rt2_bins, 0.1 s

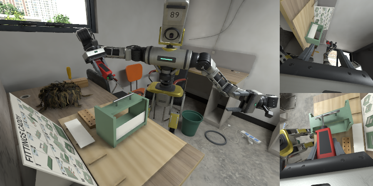R 388 -285 303, 6 54 -84, 94 -32 -14, 42. L 301 369 230, 43 -90 -1, 4 1 100, 78. Base. Camera 1011 117 533, -86 -27 -43, -32 94 6

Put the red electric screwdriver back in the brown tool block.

0 129 127 130 131 141 122 181 128 128 128 128 128 128 75 128 128 128
